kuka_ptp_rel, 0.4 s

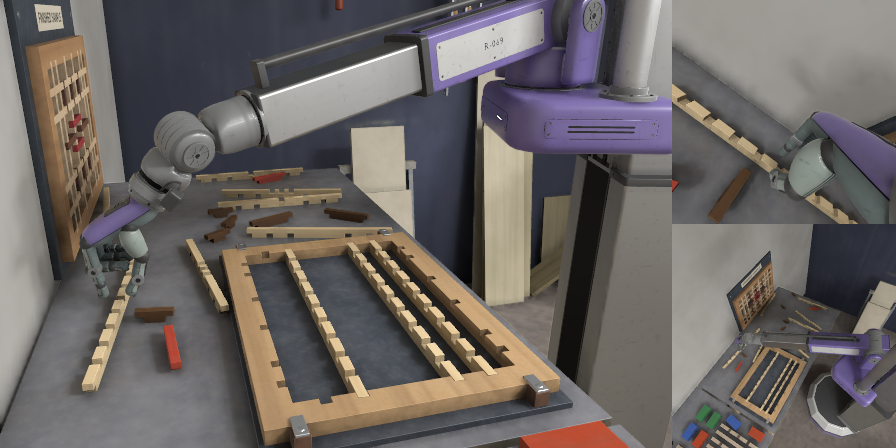R joints -36 78 264 -19 -45 33, 744 469 839, 0 0 -100, 97 23 0, 7, tips 15 29 122, 15 66 123, 7 36 87, -9 31 78, -18 32 70. Torso joints 700. Base. Camera 399 1187 1202, 5 -94 -34, -100 -5 0

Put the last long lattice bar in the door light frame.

PTP_REL {A1 -0.04, A2 -1.39, A3 3.1, A4 -0.51, A5 1.30, A6 0.72}
GRIP(0.0)
SET_thumb({thumb_x 0.2, thumb_y 5.1, thumb_z 0.0})
SET_index({index_x 0.4, index_y -4.1, index_z 0.0})
